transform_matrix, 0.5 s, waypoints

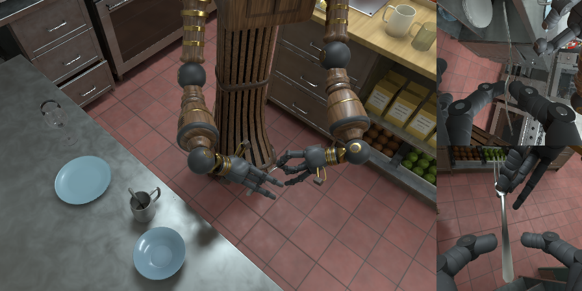R 614 -158 119, -1 79 -61, 89 28 35, 24, tips 0 -22 129, 23 103 129, 0 20 130, -23 100 131. L 591 -74 106, -29 -84 -47, -26 -40 88, 0, tips 0 8 144, 23 -77 145, 0 -8 146, -23 -78 145. Camera 1099 -412 1041, -55 13 -82, 22 98 1
right matrix: -0.451 0.892 -0.012 0.614 0.538 0.283 0.794 -0.158 0.712 0.352 -0.607 0.119; gripper: 0.024; thumb: 0.000 -0.022 0.129; index: 0.023 0.103 0.129; middle: 0.000 0.020 0.130; ring: -0.023 0.100 0.131
left matrix: 0.920 -0.264 -0.289 0.591 -0.378 -0.399 -0.836 -0.074 0.105 0.878 -0.467 0.106; gripper: 0.000; thumb: 0.000 0.008 0.144; index: 0.023 -0.077 0.145; middle: 0.000 -0.008 0.146; ring: -0.023 -0.078 0.145

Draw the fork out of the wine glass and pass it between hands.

right matrix: -0.450 0.893 -0.010 0.613 0.540 0.281 0.793 -0.159 0.711 0.352 -0.609 0.118; thumb: 0.000 -0.021 0.128; ring: -0.023 0.104 0.128
left matrix: 0.919 -0.265 -0.291 0.590 -0.379 -0.398 -0.835 -0.075 0.106 0.878 -0.467 0.105; thumb: 0.000 -0.012 0.132; middle: 0.000 0.025 0.124
